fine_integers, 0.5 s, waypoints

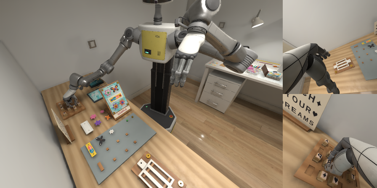R 725 -427 44, -1 0 -100, 95 -31 -1, 3, tips 16 37 134, 17 65 135, 6 47 77, -11 43 68. L 593 357 474, 0 0 -100, -100 0 0, 104, tips 9 10 133, 25 -112 135, 7 -113 135, -11 -113 131. Base. Camera 1015 451 712, -65 -43 -63, -52 85 -4
72547,-42716,4440,-25324,-18447,134,305,1630,3680,13398,1740,6522,13502,643,4689,7703,-1098,4343,6846,59284,35658,47375,22198,-22189,-24,10370,877,990,13309,2491,-11246,13485,652,-11256,13531,-1134,-11320,13130,0,0,0

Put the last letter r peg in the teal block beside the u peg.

70530,-43611,9185,-25325,-18447,132,0,1714,4806,13137,1880,5490,13232,649,4705,7149,-1097,4447,6270,59272,35673,47381,22205,-22195,-13,10370,877,990,13309,2491,-11246,13485,653,-11256,13531,-1134,-11320,13130,1,3,0
